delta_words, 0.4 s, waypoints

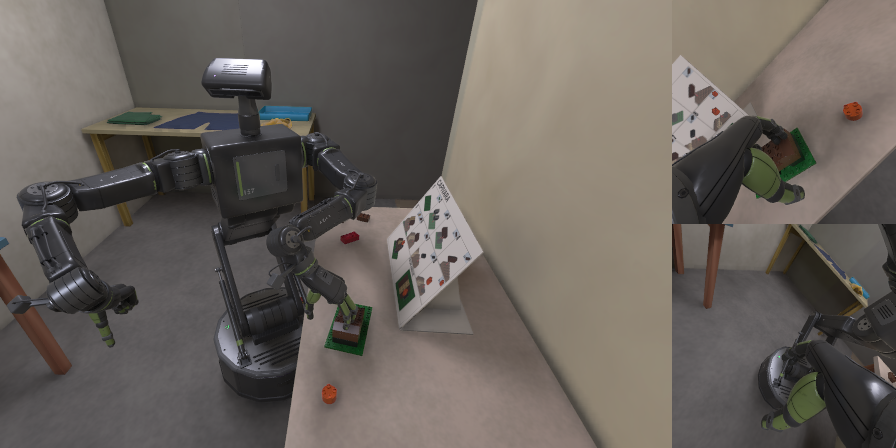R -502 609 526, -1 100 -1, -30 0 95, 86, tips 15 -4 124, 24 97 125, 7 97 125, -10 40 66, -22 39 59. L -4 602 545, 0 100 -1, -97 1 25, 74, tips 15 -2 125, 24 -91 125, 6 -91 125, -10 -40 66, -21 -39 59. Base. Camera 680, 1 52 85, 100 -2 0

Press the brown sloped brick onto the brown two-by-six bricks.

R cw 1 open 1i500500500m500500499l500500499 L left 2 down 18 tipaway 0 open 1t500500499i500500500m500499501r500500500l500500499 B500500500
